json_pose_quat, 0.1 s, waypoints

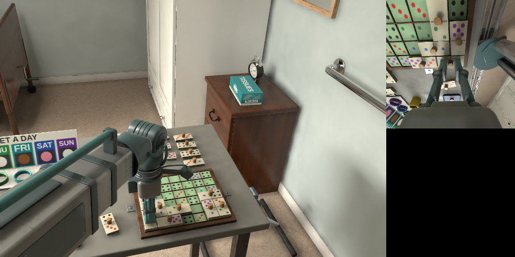R 263 -502 839, 0 0 -100, -88 48 0, 17. Base. Camera -230 -140 1485, 59 -60 -54, -69 -72 4
{"arm": {"position": [0.263, -0.502, 0.839], "rotation": [0.000, 0.511, -0.860, -0.001], "gripper": 0.017}, "base": [0.000, 0.000, 0.000]}

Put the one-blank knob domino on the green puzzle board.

{"arm": {"position": [0.263, -0.502, 0.838], "rotation": [0.001, 0.515, -0.857, -0.001], "gripper": 0.026}}
